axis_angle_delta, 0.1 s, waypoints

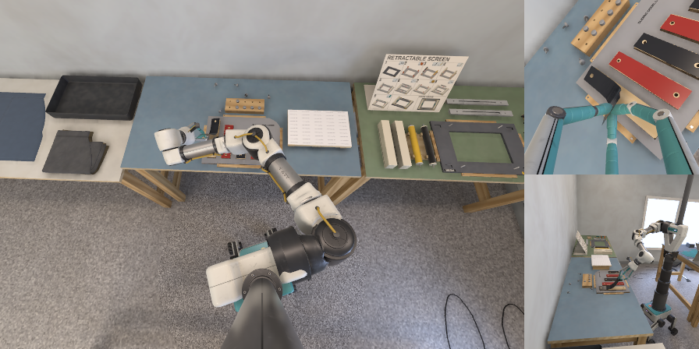R 693 83 138, 46 -38 -80, -83 14 -54, 0, tips 0 -5 199, 1 3 199, -6 4 199. Base. Camera 32 -19 1135, 34 -11 -93, -30 -95 0

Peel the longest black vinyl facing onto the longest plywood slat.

position: -2.7 0.2 -3.7; rotation: -0.34 -0.92 0.20 10.1; gripper: 3.1; thumb: 0.0 2.1 -0.9; index: -2.4 -1.6 -1.3; middle: 2.5 -1.5 -1.3
base: 0.0 0.0 0.0
